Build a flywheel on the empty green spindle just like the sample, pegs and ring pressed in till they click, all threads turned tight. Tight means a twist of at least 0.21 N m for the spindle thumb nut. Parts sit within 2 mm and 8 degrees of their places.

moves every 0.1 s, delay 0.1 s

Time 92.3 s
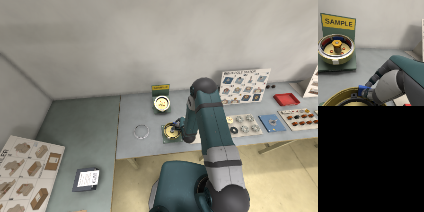C555 R532719365457584531547492588000t515538625i516556625m507545563e543591333 E514555

Rt499500500i500499500m500499501
Rt500498500i500502500
Rt500496500i500504500
Rt500496500
hold
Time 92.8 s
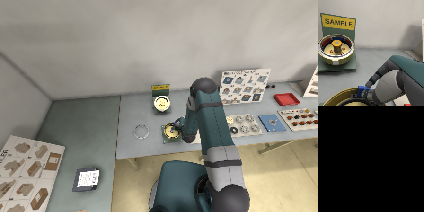C555 R532719365457584532547492588002t514534625i516559626m507544564e543591333 E514555

Rt500498500m500500502
Rm500498504
Rm500499507
Rt501500500m500500505
Rm500500503
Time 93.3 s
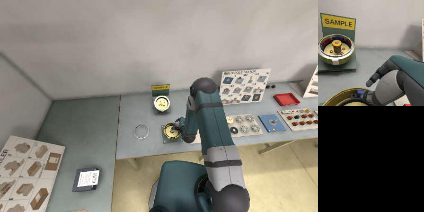C555 R532719365457584532547492588005t514532625i516561626m507543569e543591333 E514555

Rm500500502
Rm499500502
Rm499500502
Rm500500502
Rm500500502
Rm500501502
R498493500498498498500
R496481501495494494500
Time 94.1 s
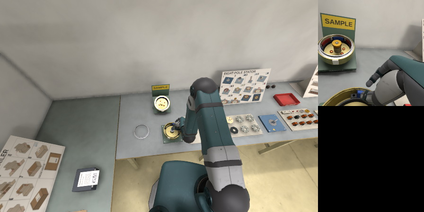C555 R531718364457585530546492588005t515532625i516561626m506543574e542590333 E514555

R492476502491488489500
R487481502487482484500
R484488502484477481500
R483493503482474481500
R482496503482473482500
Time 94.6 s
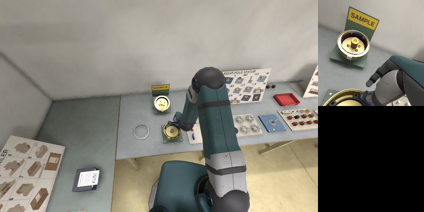C555 R526711365479598498514505599005t515532625i516561626m506544574e538571324 E514555

R482498503483472484500
R482499502483472485500
R483501502483471486500
R483503501483470488500
R483506500482470489500
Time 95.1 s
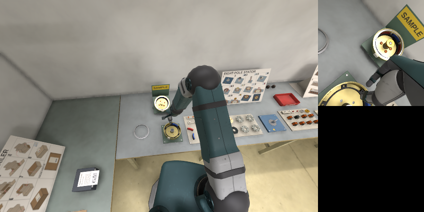C555 R519711365516593466469537587005t515532625i516561626m506544574e532571323 E514555

R483509500483471491500
R484514500484472493500
R488518500488479495500
R494520499493489498500
R499520499
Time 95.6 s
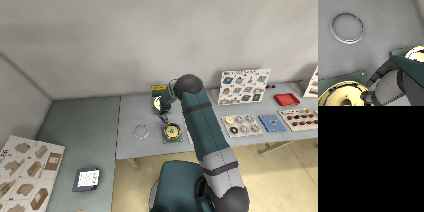C555 R513718364542580457444560557005t515532625i516561626m506544574e525584327 E514555

R501520500
R500515500500500500500t500506500i500494500
R500507500
Rt500506500i501493500
Rt500503499i501494499
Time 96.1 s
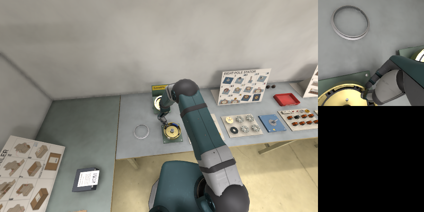C555 R513724364543580457444561556000t515535625i516557626m506544574e524589329 E514555

R503500503500507500500t500506498i501494498m500500499
R509500508500518500500t500510496i501491496m500500497
R517500511500529500500
R523500512501536500500t500510497m500500497
R525500509500539500500m500500497
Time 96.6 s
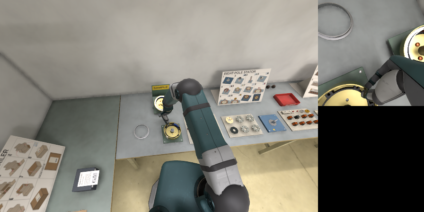C555 R518724367524580445468560573000t516536624i516554625m506544571e530590331 E514555

R526500506500540500500t500509498i501493498m500500497
R524500503500537500500
R520500500500530500500t500509497m500500497
R514500498500520500500
R507500499500509500500
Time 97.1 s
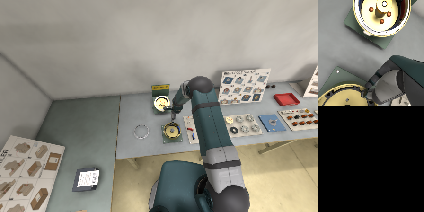C555 R528724369489580441515560579000t516536625i516554625m506544567e539588332 E514555

Rm500500497
hold
hold
Rt500505499i501497499
Rt500501500i500501500m500500502
Rt500498500i500502500
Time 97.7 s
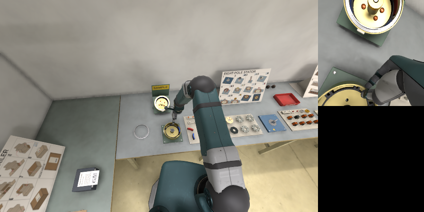C555 R528724369488580441516560578000t516535625i516555626m506544565e539588332 E514555

Rt500496500i499504500
Rt500495500i499506500m500500502
Rt500496499i499506500m500500502
Rt500499499m500500502
Rt500501500i500502500m500500502
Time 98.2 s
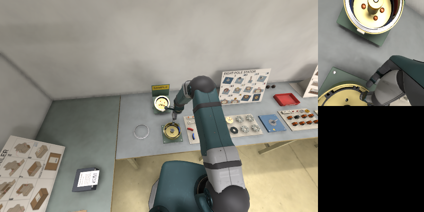C555 R528724369488580441516560578007t516531624i515561625m506544568e539588332 E514555

R500494500m500500502
R500484500m500500502
R500477500m500500502
R500477500m500500502
R500484499m500500502
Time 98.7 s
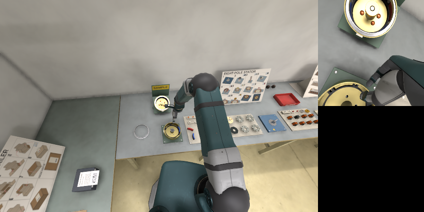C555 R528716369488580441516560579006t516532625i516562625m506544571e539582330 E514555

R500492500m500500502
R500497500m500500502
hold
hold
hold
R508492497504501500500t499498500i499502500
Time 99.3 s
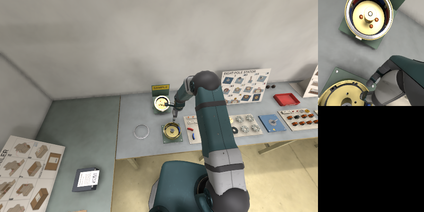C555 R528714369488580441516560578006t516532625i516562625m506544574e540580329 E514555

R519485494510503501500
R533492489517504501500
R544505484523505500500i500501500
R549512482526507499500
R549513482526508498500
